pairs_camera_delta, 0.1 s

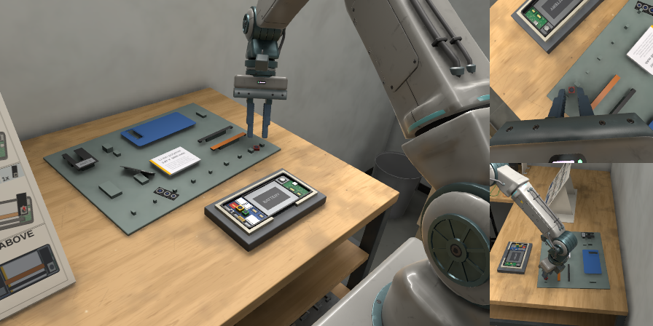R 28 -67 876, -5 98 19, -100 -3 -7, 21. Camera 479, 7 -82 -56

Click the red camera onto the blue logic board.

position x=+0 y=+11 z=+2 rotation rx=+0.0 ry=+0.4 rz=+0.3
